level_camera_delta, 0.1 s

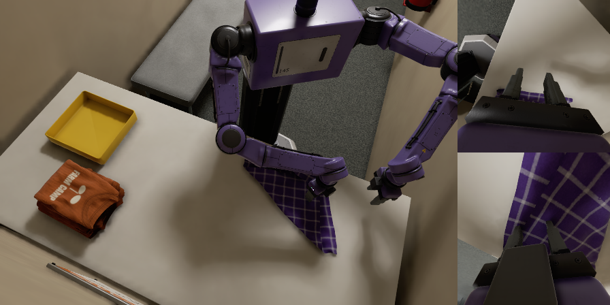R 347 1078 432, 0 100 0, -85 0 -53, 50. L 522 990 394, 0 100 0, -2 0 -100, 43. Base. Camera 1093, 2 87 49, 100 -2 0

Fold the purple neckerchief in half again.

R500504500 L500500500 B500500500
